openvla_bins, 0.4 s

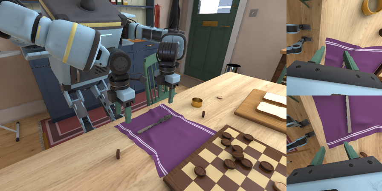R -76 75 548, 2 88 48, 60 38 -71, 60. L 101 8 667, 1 87 48, 59 38 -71, 60. Base. Camera 388, -1 -88 -48

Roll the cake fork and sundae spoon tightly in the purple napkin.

130 155 144 125 129 126 140 127 155 144 125 129 126 139 128 128 128
